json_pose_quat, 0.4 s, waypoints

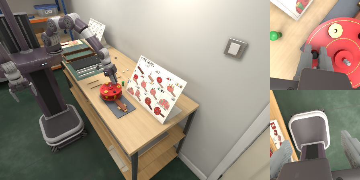R 334 -104 100, 0 0 -100, 0 -100 0, 94. L 541 449 103, 28 15 -95, 48 -88 0, 15. Base. Camera 1342 40 755, -62 46 -64, 60 80 0
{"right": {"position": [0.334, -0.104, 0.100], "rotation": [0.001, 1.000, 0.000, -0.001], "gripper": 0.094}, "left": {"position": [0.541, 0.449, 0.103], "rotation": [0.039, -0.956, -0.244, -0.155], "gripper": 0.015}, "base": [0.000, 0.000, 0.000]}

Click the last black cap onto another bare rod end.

{"right": {"position": [0.334, -0.104, 0.099]}, "left": {"position": [0.542, 0.449, 0.099], "gripper": 0.000}}
